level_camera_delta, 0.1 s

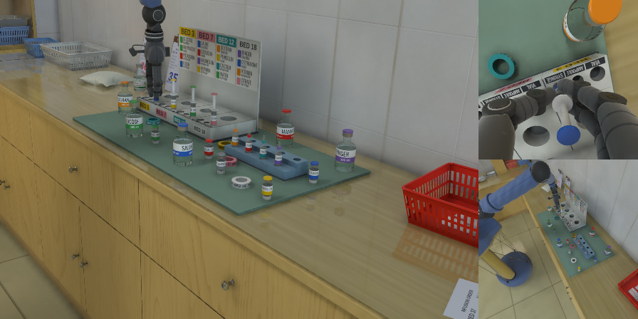R -271 451 1887, 0 100 7, -27 -7 96, 3, tips 0 -14 175, 15 8 177, -15 14 178. Base. Camera 544, 1 34 94, 100 -4 0

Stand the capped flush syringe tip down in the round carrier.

R500501500500501500502t500498500i500502500m500502500 B500500500
